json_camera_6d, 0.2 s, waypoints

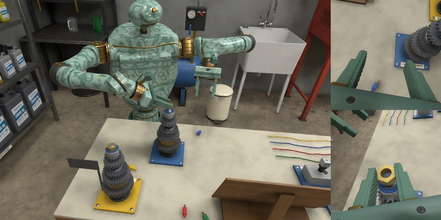R 11 -26 875, 85 31 43, 20 56 -80, 26. L 170 -65 959, -14 99 -8, -98 -13 17, 58. Base. Camera 1534, 1 -82 -57
{"right": {"position": [0.011, -0.026, 0.875], "rotation": [0.492, -0.769, -0.408, 0.203, 0.558, -0.805], "gripper": 0.026}, "left": {"position": [0.170, -0.065, 0.959], "rotation": [-0.158, -0.098, -0.983, -0.977, -0.127, 0.169], "gripper": 0.058}, "base": [0.000, 0.000, 0.000]}

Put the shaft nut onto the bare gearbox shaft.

{"right": {"position": [0.010, -0.024, 0.877], "rotation": [0.492, -0.769, -0.408, 0.203, 0.557, -0.805], "gripper": 0.000}, "left": {"position": [0.170, -0.065, 0.959], "rotation": [-0.158, -0.098, -0.983, -0.977, -0.127, 0.169], "gripper": 0.058}, "base": [0.000, 0.000, 0.000]}
